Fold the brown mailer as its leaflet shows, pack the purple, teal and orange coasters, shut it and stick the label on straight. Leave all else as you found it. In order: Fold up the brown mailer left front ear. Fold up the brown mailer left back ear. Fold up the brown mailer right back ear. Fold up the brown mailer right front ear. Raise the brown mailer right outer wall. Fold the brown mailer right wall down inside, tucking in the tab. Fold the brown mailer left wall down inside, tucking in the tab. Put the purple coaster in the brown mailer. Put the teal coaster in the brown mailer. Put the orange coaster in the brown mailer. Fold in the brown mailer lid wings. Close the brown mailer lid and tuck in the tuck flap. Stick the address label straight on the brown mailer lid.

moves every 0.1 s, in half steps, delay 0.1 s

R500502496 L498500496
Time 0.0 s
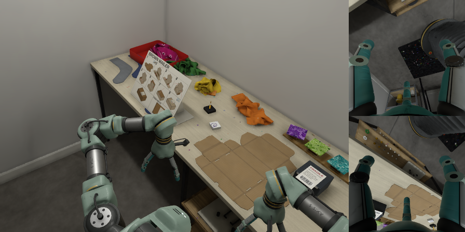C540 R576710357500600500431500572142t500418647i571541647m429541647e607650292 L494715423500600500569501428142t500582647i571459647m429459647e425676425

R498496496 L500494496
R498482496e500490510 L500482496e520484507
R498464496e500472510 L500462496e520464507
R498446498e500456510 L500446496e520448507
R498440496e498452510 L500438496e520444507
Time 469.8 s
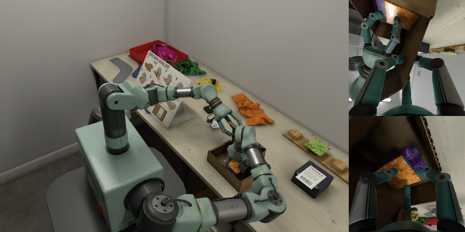C540 R574737448501597525413489548046t500469646i527515647m473515647e574688362 L576710470558554439528558577021t500518647i511493647m480487649e470689509

Lt500504500i503498500m499501499
Rt500495503 Lt500504500i503497500m498498499
Lt500512499i514491499m491493498
Lt500512499i515491498m491492498
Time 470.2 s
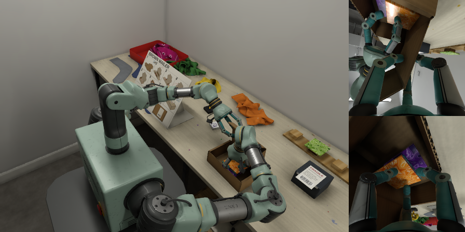C540 R574737448501597525413489548046t500469646i527515647m473515647e574688362 L576709469558554439528558577026t500522647i515492647m479490648e470689509

Lt500507500i515491499
Lt500500501i509494499m499499500
Rt500494502 Lt500497500m502501500
Lm503502501
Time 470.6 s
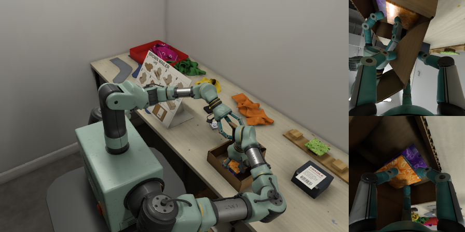C540 R574737448501597525413489548045t500470647i527515647m473515647e574687362 L576709469558554439528558577051t500532647i531482646m471483646e470689509

Li499500500
Li497501501
Li496502501
Rt500494501 Li495502501
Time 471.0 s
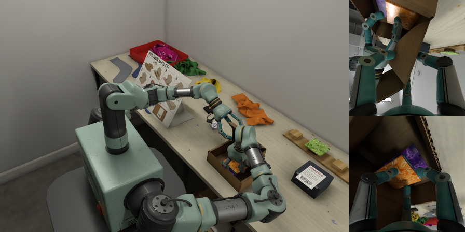C540 R574737448501597525413489548045t500470647i527515647m473515647e574687362 L576709469558554439528558577048t500530646i532482646m474485647e470689509

Li495503500
Li495503500
Rt500494502 Li495503500
Li495503500
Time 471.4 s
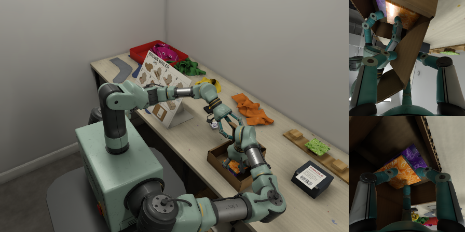C540 R574737448501597525413489548046t500469646i527515647m473515647e574688362 L576709469558554439528558577046t500530646i528484647m474485647e470689509

hold
Li496502499
R496512496 L496500500i497502499
R494496496500498502500 L485500516502498504500
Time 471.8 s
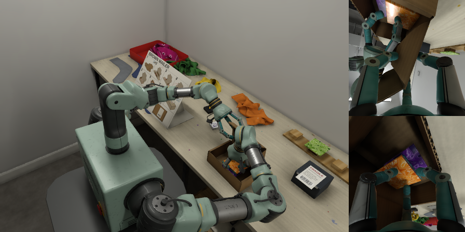C540 R574737448501597525413489548046t500469646i527515647m473515647e574688362 L576709469558554439528558577043t500530646i525485647m474485647e470689509

R494480494500496500500 L471500533506498508500
R494474496506484494500 L458496549512496512500
R498474496510472486500t500500501 L452492552518496515500i499501499
R500482496515462480500t500504499 L446486554525496517500i501500500
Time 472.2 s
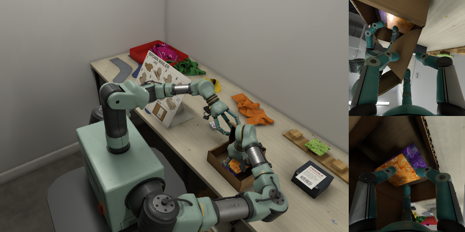C540 R574734448501597526410490543049t500464648i527515647m473515647e575686361 L571709476556559442524556579042t500530646i523486646m474485647e467687511

R502486496515460478500 L444482550533500517500i502499500
R502488498515460478500 L453472532546520506500
R504490498515460478500 L464462509554544492500
R504490498515460478500 L472454491559562482500i501499500
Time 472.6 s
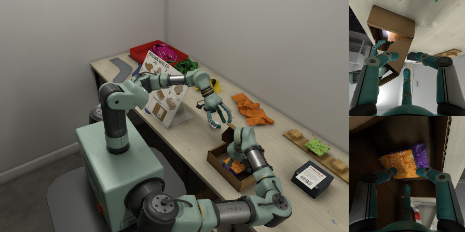C540 R574732448506593535402499519047t500468647i527515647m473515647e576685357 L562706485549574454525539589043t500530646i525486646m474485647e461677515

R504490496515460476500t500501500 L474452485559566480500
R502490496517462477500 L475452483559568480500
R500492496517464477500 L475454483559568482500
R496496496519466475500 L475456481559568482500
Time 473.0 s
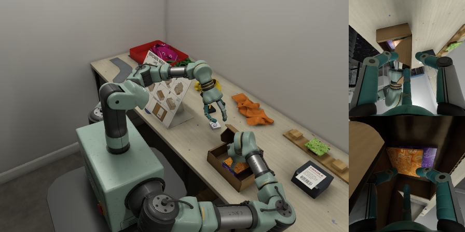C540 R575730448509589544401511499046t500469647i527515647m473515647e577686351 L558699484543582462557507582044t500530646i525485646m474485647e462666516

R494500494521466473500 L477456477559568482500
R494504494521466473500 L481458475557570482500
R494504494521466473500 L483458473557572484500
R494504494521468473500 L487462470555572486500
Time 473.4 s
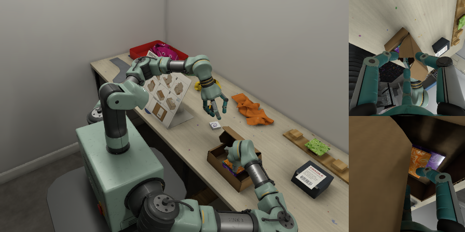C540 R575729448512580558407530478046t500469647i527515647m473515647e578689344 L554691481539589478586472542044t500530646i526485646m474485647e463655515

R492506494523468473500 L487462466555572486500
R492506494523468473500 L491464462554574488500
R494506494521470475500 L493466460554574490500
R494514494515478482500 L495468458554574492500
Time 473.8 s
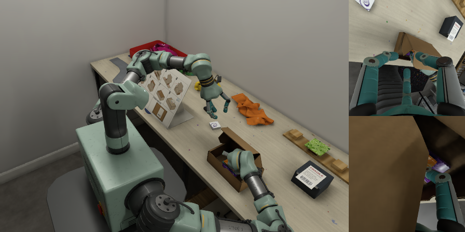C540 R575730448512571569418546467046t500469647i527515647m473515647e576694337 L553685476540591489591460496044t500530646i526485646m474485647e465646512

R496522496 L497470456552574492500
R496522498 L499472456552574492500
L500474454552574494500
L502478454554574496500
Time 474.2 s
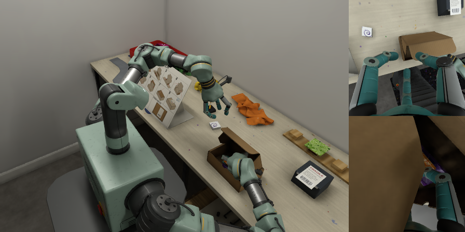C540 R574733448511565575425555463046t500469647i526515646m473515647e575698333 L553679469543590502572467439044t500530646i526485646m474485647e468636508

L501482456552570498500
L503488470536548499500
Ri502501500 L501496484518524501500
Ri502502500 L498500496504506500500
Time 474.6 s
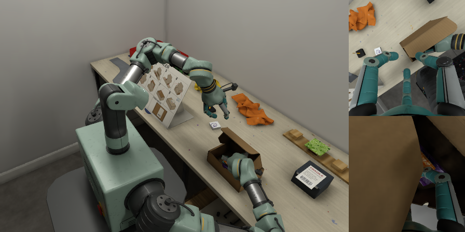C540 R574733447511566575425554463045t500469647i526514646m473515647e575699333 L554676462546588510543488411044t500530646i526485646m474485647e472628503

hold
Ri503502501
Ri503503501
hold
Ri503503501 L496500498
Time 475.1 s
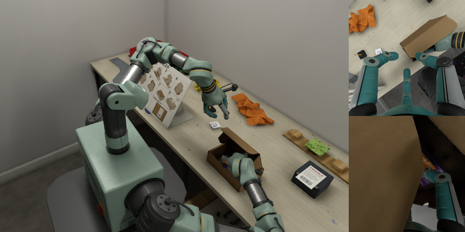C540 R574733448511566575425554463045t500469647i526515646m473515647e575699333 L554676462546588510542489410044t500530646i526485646m474485647e472627503

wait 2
L499498482520524501500
Ri503503501 L503498468540548501500
Ri504503501 L508502454558566504500
L510508452562568506500
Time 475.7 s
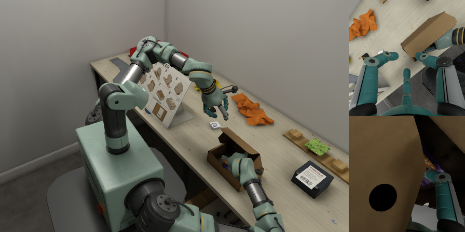C540 R574733448511566575425554463046t500469647i527515647m473515647e575698333 L554675461547587513531498405044t500530646i526485646m474485647e473625501

L512514452564566506500
L512520454564564506500
L511524456566564508500
L509526456566562508500
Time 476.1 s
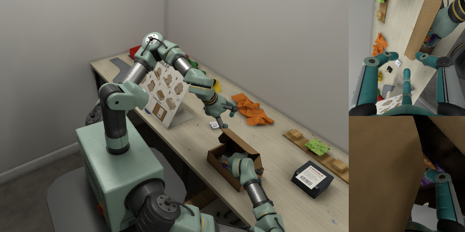C540 R574733448511566575425555463046t500469647i527515647m473515647e575698333 L556677453552581526491535407044t500530646i526485646m474485647e480617491

Ri503503501 L511526456566562508500
L509524458562558508500
Ri504504501 L507518470544542507500
hold
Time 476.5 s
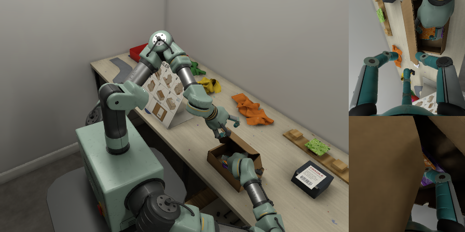C540 R574733447511566575425555463046t500469647i527515647m473515647e575698333 L559681446560572536458566438044t500530646i526485646m474485647e487610478

hold
hold
hold
L496500500
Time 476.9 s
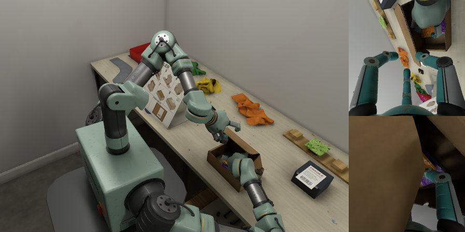C540 R574733447511566575425555463046t500469647i527516647m473515647e575698333 L560682444562569537451571449044t500530646i526485646m474485647e489609475

Ri504503500 L496500500
hold
L496500500
L496500500
hold
Ri504503501
hold
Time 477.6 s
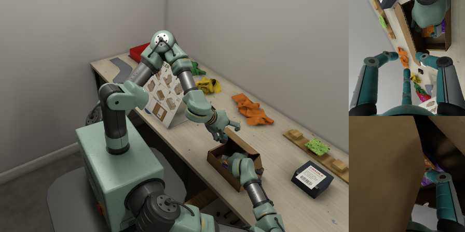C540 R574733448511566575425555463046t500469647i527516646m473515647e575698333 L559682445562569537451571448044t500530646i526485646m474485647e488609475

L496516498502500496500t500496500i496502500m505503500
L494544498504500490500
L500564500506500488500t500496500
L510560506506500492500t500496500i496502500m505503500
L522542513t500496500i496502500m505503500
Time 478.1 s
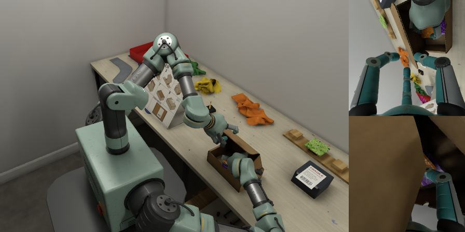C540 R574733448511566575425555463046t500469647i527516646m473515647e575698333 L559688445565566538455574450035t500526646i522487646m478488647e492611474

L527528519502500498500t500496500i496502500m505503500
Ri504503501 L523518519t500496500i496502500m505503499
L512510510t500496500i496503500m505503499
L502506504t500496500m505503500
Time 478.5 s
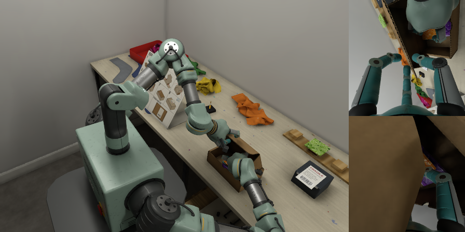C540 R574733448511566575425554463046t500469647i527516646m473515647e575698333 L564694448566564539456575451025t500521646i518489646m483491647e496616474

L496504498t500496500i496503500
L496504498t500496500i496502500m504502500
L496504498t500496500i496502500m505502500
L496504498t500496500i496502500m505502500
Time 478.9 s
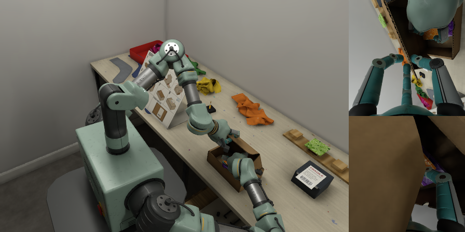C540 R574733447511566575425555463046t500469647i527516647m473515647e575698333 L565695448566564539456575451015t500516646i514492647m488493647e496616475

L494504498t500496500i496502500m504503500
L496504498t500501500i496503500m505504500
Ri503503501 L496504498t500501500i496503500m505504499
Li496503500
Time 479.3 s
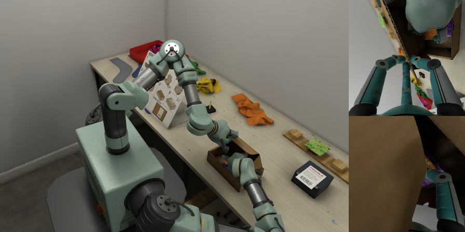C540 R574733448511566575425555463046t500469647i527516647m473515647e575698333 L564695448566564539456575451008t500514647i510494647m492494647e496617475

Li495502500
Lt500494497i493503496m507506495
Lt500484492i481510486m520513485
Lt500475485i472516475m530519473
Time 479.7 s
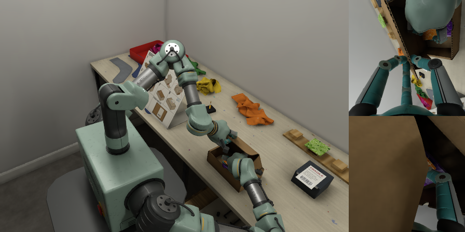C540 R574733447511566575425555463046t500469647i527516647m473515647e575698333 L564695448566564539456575451004t500515647i507497647m494496648e496617475

Lt500474483i470516472m533520469
hold
Lt500475484
hold
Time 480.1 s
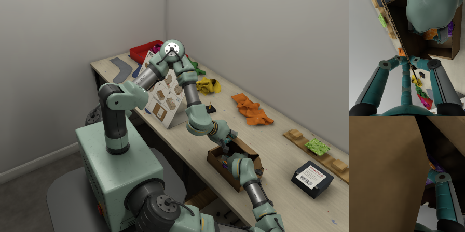C540 R574733447511565575425555463046t500469647i527515647m473515647e575699333 L564695448567563540457576452000t500512645i506498646m496496647e496617475

L498504500
L508502506500500498500
L522502515502500496500
L531504523506500492500
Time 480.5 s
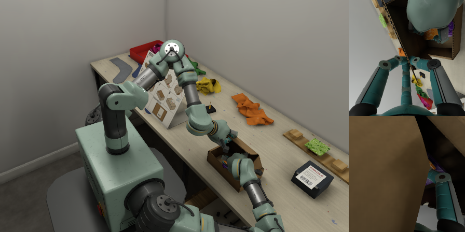C540 R574733447511565575425555463046t500469647i527515647m473515647e575699333 L565695448567563540457576452000t500511645i506498646m496496647e496617475

Ri503504501 L537508525508500490500t500477485
R498504500500500500500 L539512527508500488500
L539518527508500488500
L537522527508500488500
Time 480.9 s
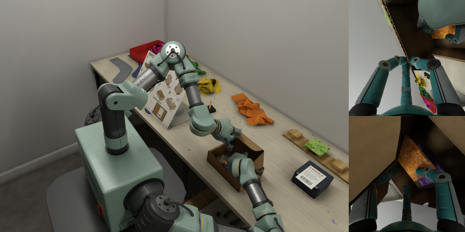C540 R574733447511565575425555463046t500469647i527515647m473515647e575699333 L570694452570557542461580455000t500511645i506497646m497495647e498618474

L535526523506500492500
Ri503503500 L525522517504500496500t500476484
hold
hold
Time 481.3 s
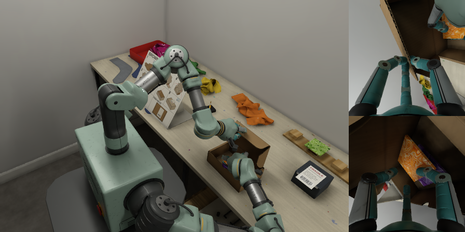C540 R574733447511566575425555463046t500469647i527516647m473515647e575699333 L577695457575549545469586459001t500512646i506496646m497494647e500622474

L498514498498500504500
hold
hold
L500518500496500508500
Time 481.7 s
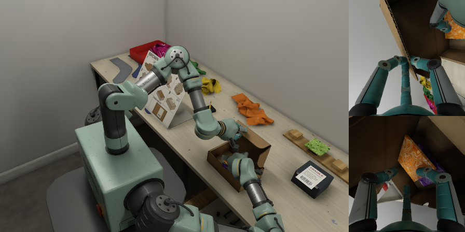C540 R574733447511566575425555463046t500469647i527516647m473515647e575699333 L577695457575548545470586459001t500512646i506496646m497494647e501622474

L500524500494500512500
L490520494492500514500
Ri503502501 L477512483491500516500
L465506477491500516500
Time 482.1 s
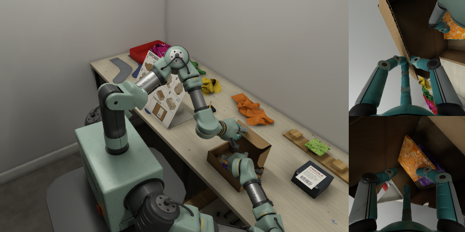C540 R574733448511565575425555463046t500469647i527516647m473515647e575699333 L578696457574550545468585458003t500513646i507495646m498493646e500622475

L461506473491500516500
L461506473491500516500
L461506473491502516500
L473506481
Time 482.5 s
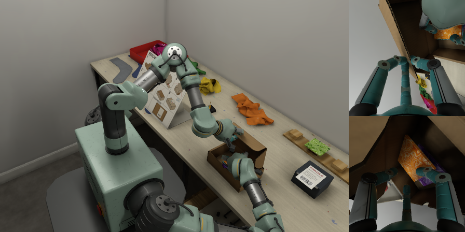C540 R574733447511565575425555463046t500469647i527516647m473515647e575699333 L572695454571555543464582455002t500512646i507496645m497494646e498619474

L484508489
hold
hold
hold
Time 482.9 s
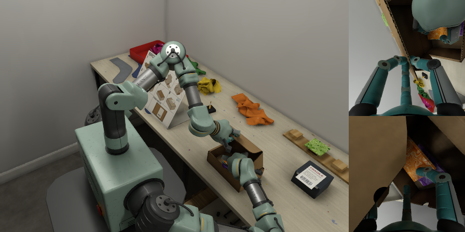C540 R574733447511566575425555463046t500469647i527516647m473515647e575699333 L568695451569560541460579453001t500512646i506496645m497494646e497618474

Lt500486492i481511487m519513486
Lt500499499i498501499m502501499
Lt500501500i501499500m499499500
Ri503502500 L500506500t500502500i502499500m498499500
Lt500503500i502498500m497499500
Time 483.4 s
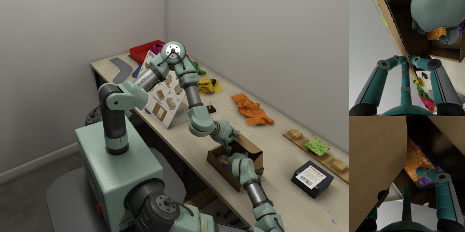C540 R574733447511566575425555463046t500469647i527516647m473515647e575699333 L568696450568560541459578453005t500514646i508496646m496493647e498618474

Lt500507500i506496500m491497499
Lt500516500i514492500m482492499
Lt500522501i520488501m476489500
Lt500519500i519489500m478490500
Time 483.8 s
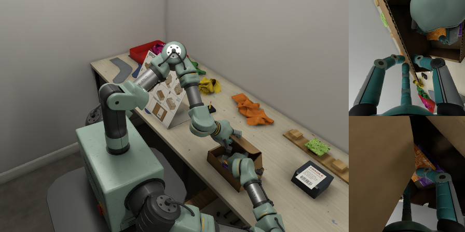C540 R575733447511566575425555463046t500469647i526515646m473515647e575698333 L568696451568561541458578453019t500521646i514492646m489490646e498618475

Ri504503501 Lt500509500i513492500
Li507496500
Lm497499500
hold
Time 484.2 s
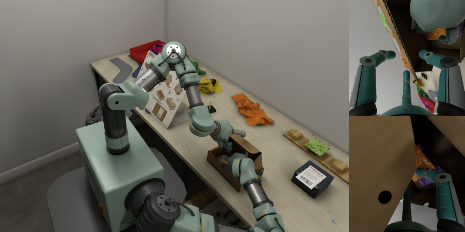C540 R575733447511566575425555463046t500469647i527516646m473515647e575699333 L568696451568561541458578453059t500539647i532481646m468481646e497618475

hold
L488498494
L473490483498500502500
L461476475496500506500
L461458473492500512500
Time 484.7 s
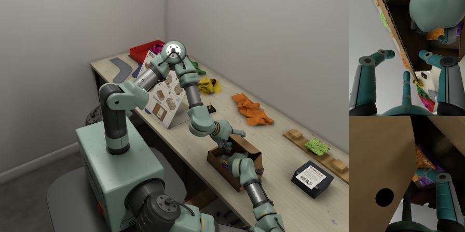C540 R575733447511566575425555463046t500469647i527516646m473515647e575698333 L567696450568561540458577453061t500538647i533481646m467481646e497617474

Ri504502501 L473440481489500516500
L490422494485500520500
L502424502487500520500
L504450504490500514500
